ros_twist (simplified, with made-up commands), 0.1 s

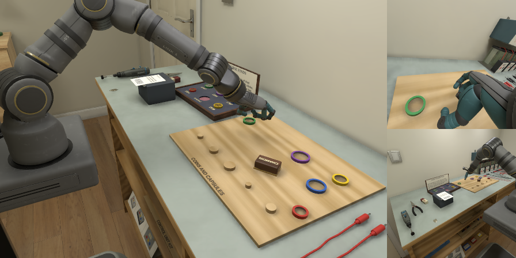R 636 -114 58, 31 29 -90, 67 -74 0, 31, tips 13 9 91, 13 70 91, 5 36 62. Base. Camera 145 -716 456, 37 78 -50, 90 -43 0

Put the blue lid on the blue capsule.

twist: {linear: {x: -0.028, y: -0.234, z: -0.006}, angular: {x: 0.04, y: 0.00, z: -0.18}}
gripper: {position: 0.031}
thumb: {thumb_x: 0.000, thumb_y: 0.000, thumb_z: 0.000}
index: {index_x: 0.000, index_y: 0.000, index_z: 0.000}
middle: {middle_x: 0.000, middle_y: 0.000, middle_z: 0.000}
cmd_vel: {linear: {x: 0.000, y: 0.000}, angular: {z: 0.00}}
